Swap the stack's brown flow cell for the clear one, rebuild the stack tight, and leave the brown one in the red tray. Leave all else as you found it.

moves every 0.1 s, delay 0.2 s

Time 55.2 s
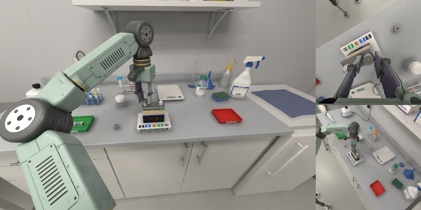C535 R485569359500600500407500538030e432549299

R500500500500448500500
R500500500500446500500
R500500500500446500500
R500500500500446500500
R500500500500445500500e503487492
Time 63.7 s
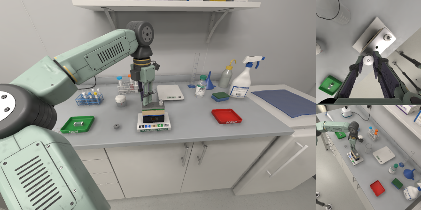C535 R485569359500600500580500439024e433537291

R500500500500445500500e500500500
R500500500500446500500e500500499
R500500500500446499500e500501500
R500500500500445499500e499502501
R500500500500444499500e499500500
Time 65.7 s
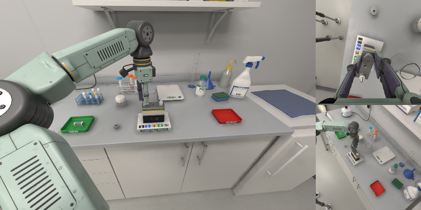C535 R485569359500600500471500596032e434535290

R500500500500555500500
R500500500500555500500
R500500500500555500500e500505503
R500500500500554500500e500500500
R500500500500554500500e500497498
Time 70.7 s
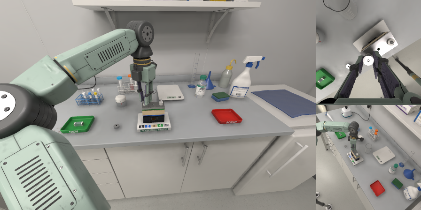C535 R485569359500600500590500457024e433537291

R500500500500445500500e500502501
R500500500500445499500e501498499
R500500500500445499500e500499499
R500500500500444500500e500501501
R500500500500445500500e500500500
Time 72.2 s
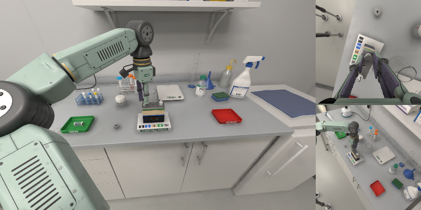C535 R485569359500600500456500590024e434535290

R500500500500507500500
R500500500500526500500
R500500500500545500500e496518512
R500500500500554500500
R500500500500556500500
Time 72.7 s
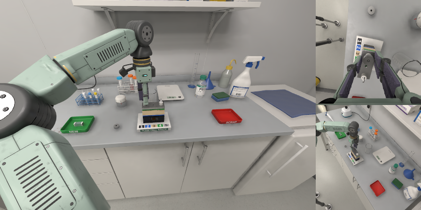C535 R485569359500600500489500599032e433539292

R500500500500556500500
R500500500500556501500e500508506
R500500500500555501500
R500500500500555500500e500499499
R500501500500556500500
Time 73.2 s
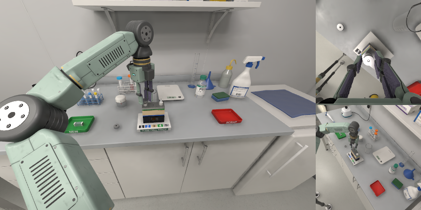C535 R485569359500600500572500569032e432546297

R500500500500556500500e500497498
R501500500500556500500
R500499500500556500500e500498498
R500500500500556500500e500498498
R500500500500556500500e500496497
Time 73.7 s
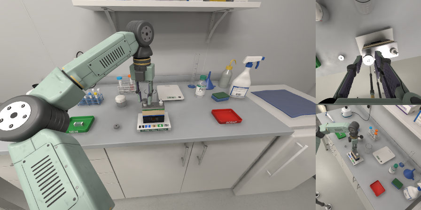C535 R485569359500600500594500465032e432546297

R500500500500557500500e500501500
R500500500500557500500e500499499
R500500500500556500500e500501501
R500500500500556500500e499499499
R500501500500556500500e499502500
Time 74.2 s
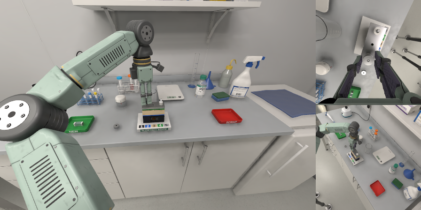C535 R485569359500600500519500402032e432545297

R500500500500556500500e500500499
R500500500500556500500e500502501
R500499500500557500500e500499500
R500500500500556500500e500501501
R500500500500556500500e500499499
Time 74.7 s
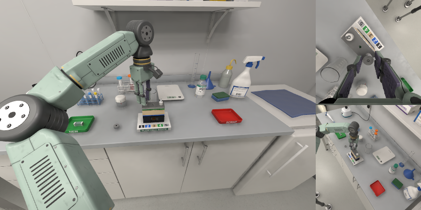C535 R485569359500600500426500432032e432546297

R500500500500557500500e500501501
R500500500500552500500e500498499
R500500500500533500500
R500500500500513500500
hold
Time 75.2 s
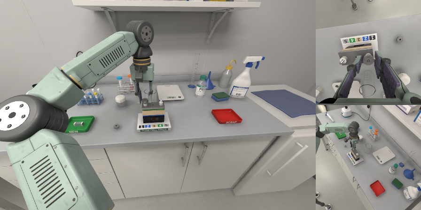C535 R485569359500600500401500514032e432546297

R500500500500500500500
R500500500500500500486
R500500500500498500500
R500500500500493500500
R500500500500475500500
R499500500500456500500e502483489
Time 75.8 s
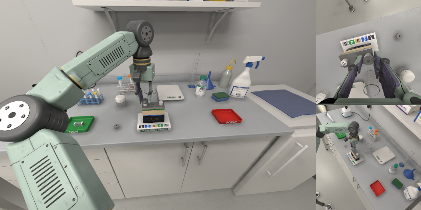C535 R485569359500600500401500514026e432546297

R499500500500447500500
R499500500500444500500
R499500500500445500500e502490495
R499500500499445500500
R499500500499444500500e501499500
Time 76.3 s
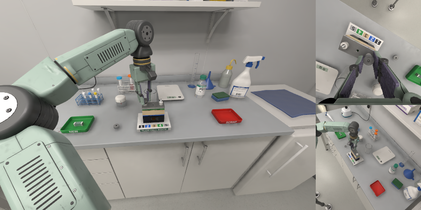C535 R485569359500600500422500438024e433538292

R499500500500444500500e500500500
R499500500500446500500e500502501
R499500499500445500500e500502502
R500500499499445500500e500500501
R500500499499446500500e500501502
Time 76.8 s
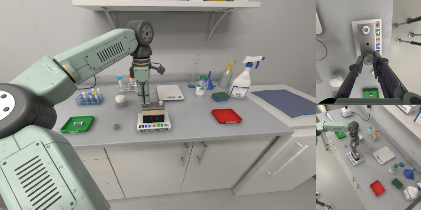C535 R485569359500600500521500402024e433537291

R500500499499444500500e501498499
R500500499499444500500e501500500
R500500499500445500500e500499500
R500500499500446500500e500501501
R500500499499445500500e500502502
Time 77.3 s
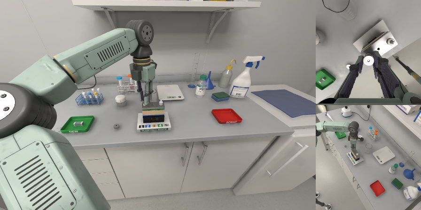C535 R485569359500600500589500455024e434537291

R500500499499444500500e501500501
R500500500500445500500e500499500
R500500500500449500500e500499499
R500499500500466500500
R500498500500487500500
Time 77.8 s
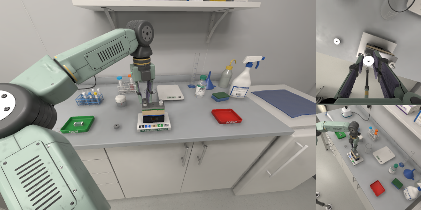C535 R485569359500600500587500550024e434537291

hold
R501498500
hold
hold
hold
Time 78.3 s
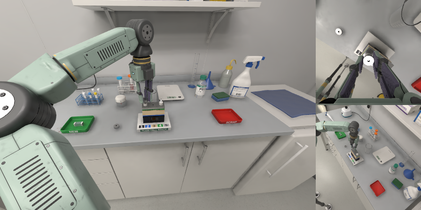C535 R485568359500600500575500566024e434536291

R500492500
R499484500500501500500
R494480498500505500500
R487484496500509500500
R477495494500511500500
R471508492500514500500
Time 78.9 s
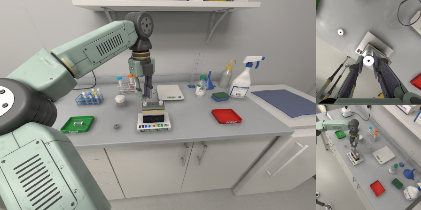C535 R484562359500600500578500562024e435534290

R469527491500516500500
R470541491500518500500
R474549492499519500500
R479550494499518500500e476537491
R485549496500517500500e482529491
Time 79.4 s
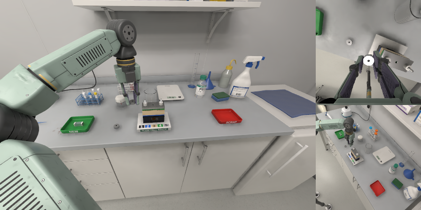C535 R470571355500600500591500541024e425543284

R492544498500515500500e488515489
R497535498500512500500e493508492
R499527499500508500500
R500520500500504500500
R500515500
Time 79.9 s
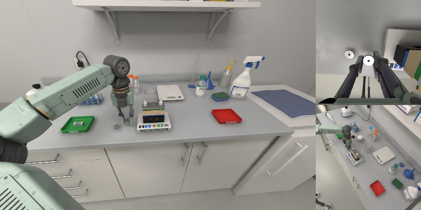C535 R464595353500600500599500513024e416555279

R500508500
hold
hold
R500500500501500500516
hold
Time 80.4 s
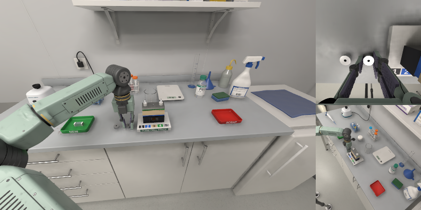C535 R464602353500600499600500510024e415558279

R500500500500500500500
hold
hold
hold
hold
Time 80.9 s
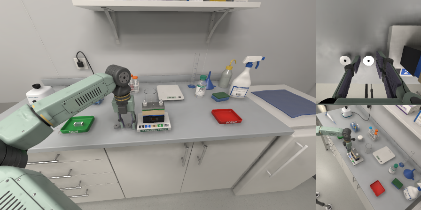C535 R464602353500600500600500510040e415558278

hold
R500492500500500500522
R500483500
R500476500500503500500
R500472500500507500500
R503468501500517500500
R506464502500527500500
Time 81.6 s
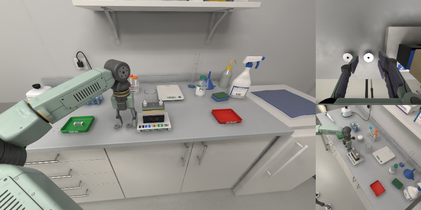C535 R464596353500600500600500508056e416555279

R513458503500535500500
R518455504500537500500e518480516
R524456505500540501500e523475517
R529460506500542501500e525480521
R536469508500543500500
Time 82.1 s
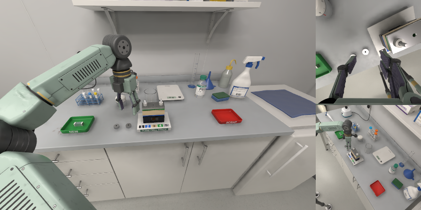C535 R469575354501600500592499460062e422548284

R540479510500543500500e527492528
R541492510500540500500e525496526
R538501509500536500500e521501523
R524508506500527500500
R513510504501519500500
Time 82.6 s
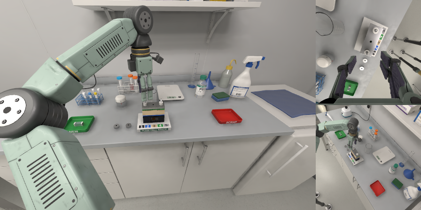C535 R487561358500600500538500408062e435541297

R505507501501510500500
R502503500
hold
hold
R500508500
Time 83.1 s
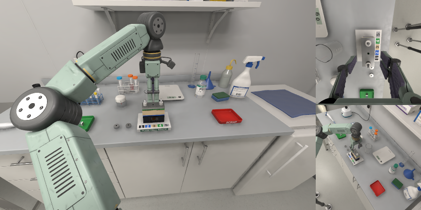C535 R494564360499600500509500400062e438544302

R500517500
R499526501
R500532501e490509496
R500535500499500499500e490504492
R500534499
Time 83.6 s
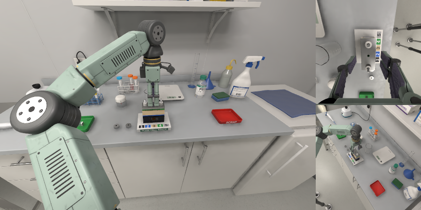C535 R494570360500600500510500400062e436547302

R500529500
R500524500
R500518500
R500512500
R500507500
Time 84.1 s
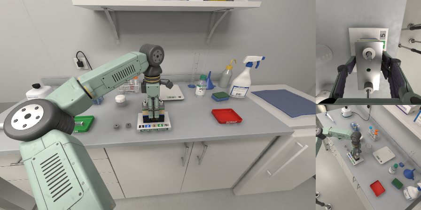C535 R494588360500600500509499400062e432552300

hold
hold
hold
R500499500500500500468
hold
hold
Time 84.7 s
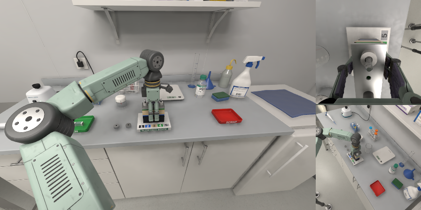C535 R494590360500600500510500400062e431553300

hold
hold
hold
hold
hold
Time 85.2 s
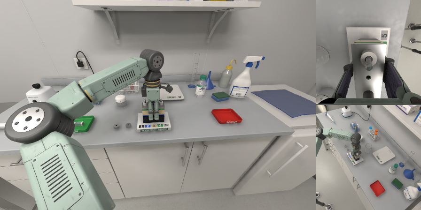C535 R494590360500600500510500400043e431553300

hold
hold
R500493500
R500485500
R500473500
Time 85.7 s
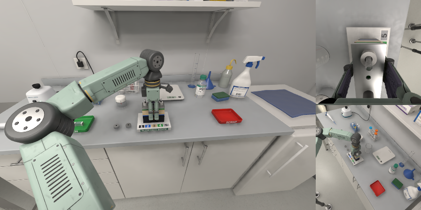C535 R494590360500600500510500400043e431553300

R500465499
R500461500
R500461500
R500462500
R500464499
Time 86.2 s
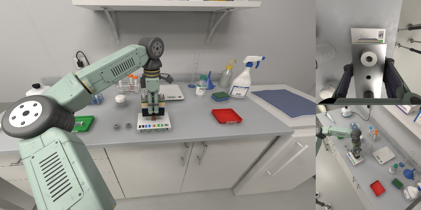C535 R494578360501600499509499400043e434547300

R500467499
R501470500
R505476500
R510482500
R519487501
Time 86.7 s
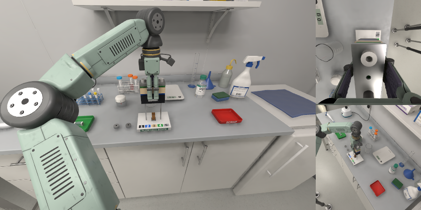C535 R494560360501600499510499400043e440539300

R528491502
R538495503
R544499503
R543508503
R540517503
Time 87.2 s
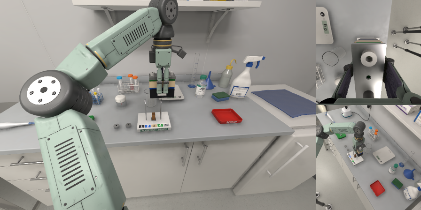C535 R506555361500600499509499400043e449535304

R533527503
R528534502
R521540502
R516541501
R513541500
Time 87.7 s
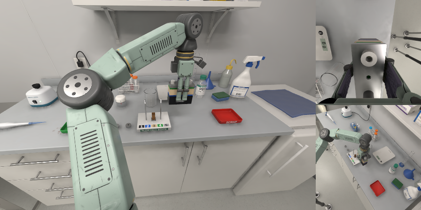C535 R526567363500600499510499400043e458538312

R510537500
R506530500
R502523500
R500516500
R500510500
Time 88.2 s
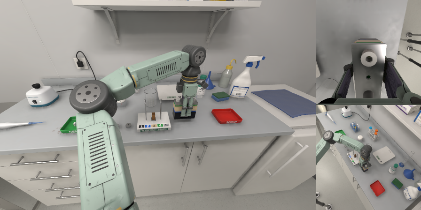C535 R532588364500600500509500400043e457547317

R500506499
R500505499
R499502500
R500499500
hold
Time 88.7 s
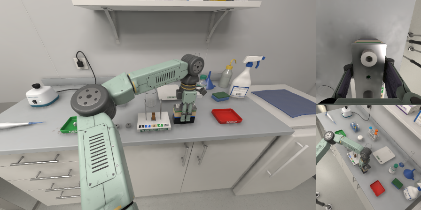C535 R532595364500600500510500400043e456550318

hold
R500498500
hold
hold
hold
R500497500
hold
hold
hold
R500500499500500500514
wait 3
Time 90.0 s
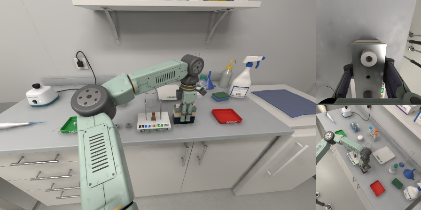C535 R532595364500600500510500400045e456550318

hold
R500500500
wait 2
R500492500
R500482500
R500469500
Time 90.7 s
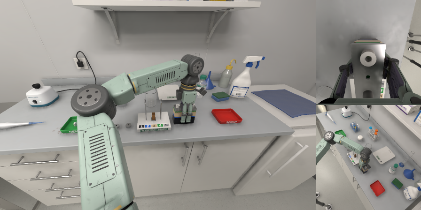C535 R532594364500600499510499400057e456549318

R500461500
R500459500
R498463500
R489467499
R479471498
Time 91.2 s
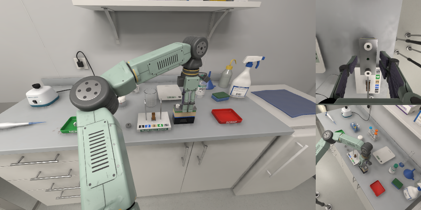C535 R532576364501600499510499400057e460542316

R465474497
R455476497
R449482496501500501500
R448488496
R451495496
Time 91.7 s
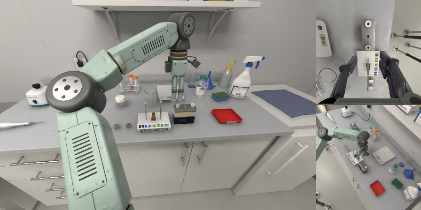C535 R513562362500600500510500400057e451537307

R456501496499500500500
R471508498
R485510499
R495508500
hold
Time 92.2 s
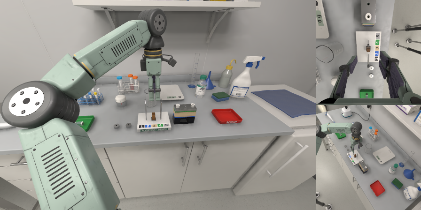C535 R495563360501600500509500400057e440540300

hold
hold
R500508500500500500476
R500517500
R500526500
R500533500
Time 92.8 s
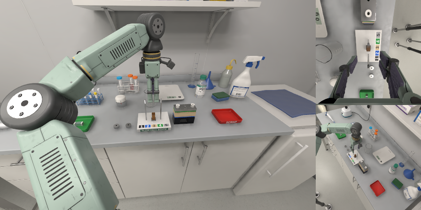C535 R494565360500600500509500400056e438541300

R500535500
R500535500
R500530500
R500525500
R500519500
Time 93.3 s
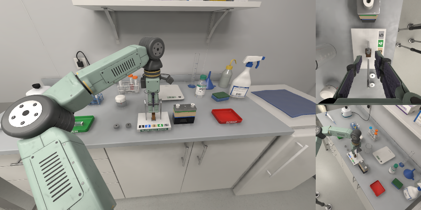C535 R494583360500600500509500400033e432550300

R500513499
R500506499
R500502500
hold
hold
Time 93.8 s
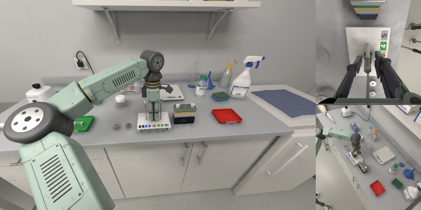C535 R494591360500600500509500400033e431553300

R500500500500500500477
hold
hold
hold
hold
hold
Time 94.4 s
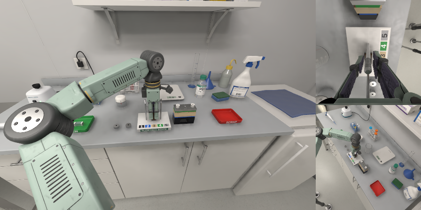C535 R494591360500600500509500400020e431553300

hold
hold
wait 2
R500490500
R500478500
R500466500
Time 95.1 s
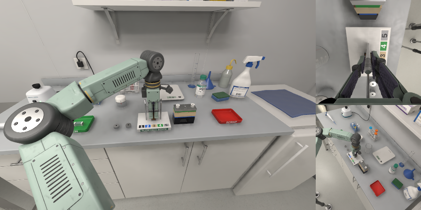C535 R494589360500600500509500400015e431553300

R500458500
R500455500
R501454500
R501458500
R503463500
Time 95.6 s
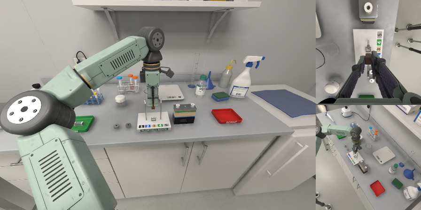C535 R494568360500600500509500400015e437543300

R511474501
R522483502
R537493504
R549499506
R555505506
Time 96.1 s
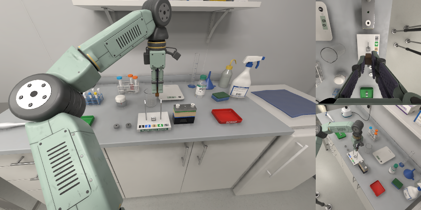C535 R503556361500600500509500400015e447535303

R555509506
R556512506
R555514507
R556515507501500500500
R555517506
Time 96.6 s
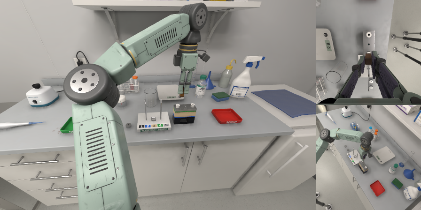C535 R532560365500600500509500400015e467535314

R555519506
R554521506
R552522506
R553524506
R552526506
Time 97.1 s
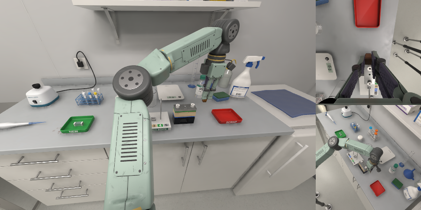C535 R561570368499600500509500400015e490539322

R550528506
R543528505
R534528505
R521524503
R508519502
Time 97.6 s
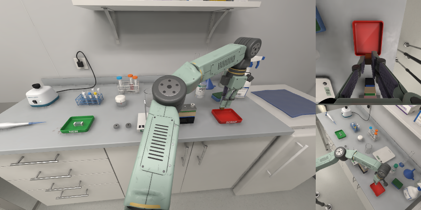C535 R583583371499600500509500400015e508545324

R501510501
hold
R500500500
hold
R500501500
R500507500
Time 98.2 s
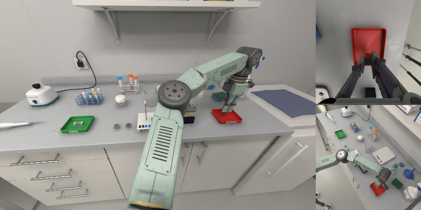C535 R587589371500600500509500400015e512550325

R500514500
R500516501
R500513501
R500507500
hold
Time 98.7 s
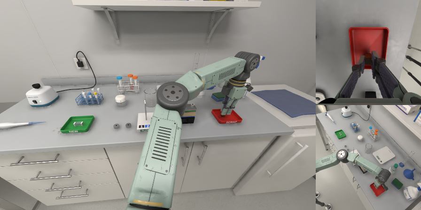C535 R587594372500600500509500400015e511551326

hold
R500501500500500500517
hold
hold
hold
